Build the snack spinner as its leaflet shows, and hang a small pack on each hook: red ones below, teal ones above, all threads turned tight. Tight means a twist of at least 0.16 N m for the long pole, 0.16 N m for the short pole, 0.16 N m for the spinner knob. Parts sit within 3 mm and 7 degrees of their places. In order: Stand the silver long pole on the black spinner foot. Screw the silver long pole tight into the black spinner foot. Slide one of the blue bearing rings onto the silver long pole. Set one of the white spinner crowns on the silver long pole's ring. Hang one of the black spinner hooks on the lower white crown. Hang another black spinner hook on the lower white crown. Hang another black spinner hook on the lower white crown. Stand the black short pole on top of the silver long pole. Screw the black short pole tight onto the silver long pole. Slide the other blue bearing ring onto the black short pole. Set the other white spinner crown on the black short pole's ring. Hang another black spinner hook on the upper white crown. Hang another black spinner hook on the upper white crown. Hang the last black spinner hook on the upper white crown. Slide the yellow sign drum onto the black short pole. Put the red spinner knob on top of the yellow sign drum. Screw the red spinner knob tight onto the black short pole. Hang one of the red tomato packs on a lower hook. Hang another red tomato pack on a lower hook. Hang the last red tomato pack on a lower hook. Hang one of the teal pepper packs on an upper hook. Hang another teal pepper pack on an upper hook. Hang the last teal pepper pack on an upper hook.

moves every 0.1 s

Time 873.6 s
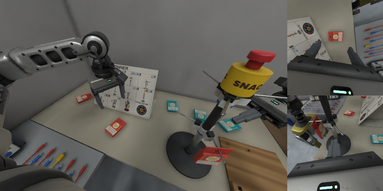C540 R578572298416553488486500599000e619524236 L464571322500600500423500436086e395528305 E520540

R550516483503499484500e504492484
R555520479503499480500e505493479
R558520477503499478500e506500475
R559520477503499478500e506504476
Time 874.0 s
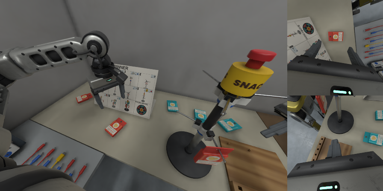C540 R603580289435576490485500599000e621522227 L464570322500600500423500436086e395528305 E520540

R557519478503499479500e504501477
R552517480503498481500
R539512485503498485500
R525508491502499490500
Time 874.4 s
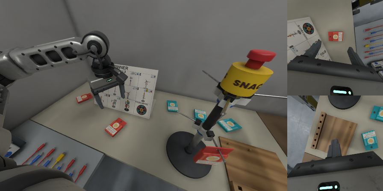C540 R622587281456590493483500599000e623523219 L464571322500600500423500436086e395528305 E520540

R512504496
R504501499
hold
hold
B504500500
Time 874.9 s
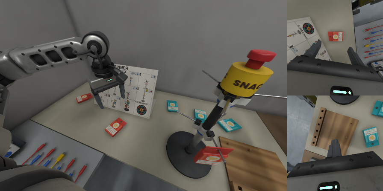C540 R625588280458591493483500598000e623523218 L464571322500600500423500436086e395528305 E520540

B517500500
B532500500
B541500500
B540500500
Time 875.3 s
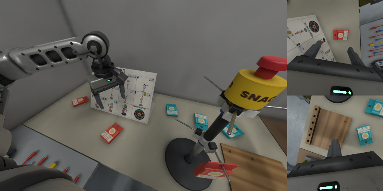C540 R624588280458591493483500598000e623523218 L464571322500600500423500436086e395528305 E520540

B530500500
B514500500
hold
R499499498
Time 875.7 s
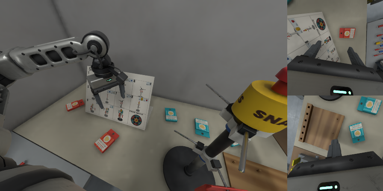C540 R624588280458590493483500598000e623523218 L464571322500600499423499436086e395528305 E520540

hold
hold
hold
hold
